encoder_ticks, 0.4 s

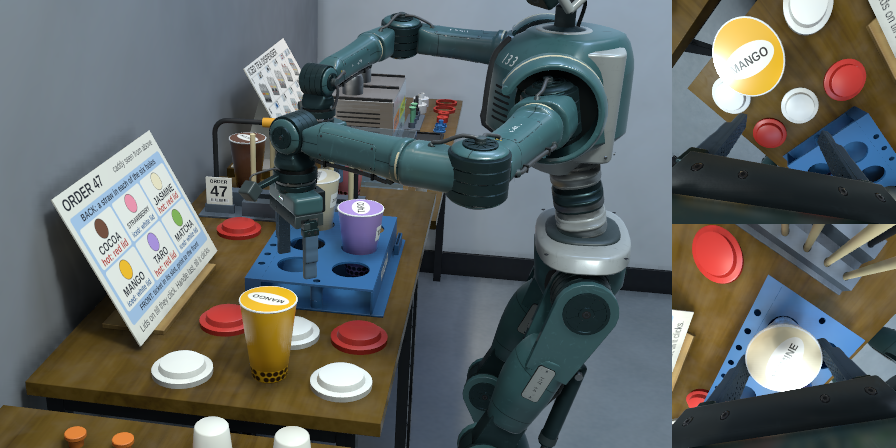R joints 95 10 -101 79 -83 82 -67, 485 6 151, -1 0 -100, -71 -71 1, 90. L joints 79 73 -78 98 -93 93 -121, 436 419 165, -1 1 -100, 58 -82 -1, 99. Torso joints 455. Base. Camera 136 1721 769, 16 -91 -38, -98 -18 1
3126,2159,904,2948,1100,2977,1289,90,2952,2884,1156,3160,991,3103,673,99,455,0,0,2048

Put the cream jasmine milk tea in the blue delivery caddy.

3102,2155,891,2940,1082,2955,1288,105,2952,2884,1156,3160,991,3103,673,99,455,0,0,2048
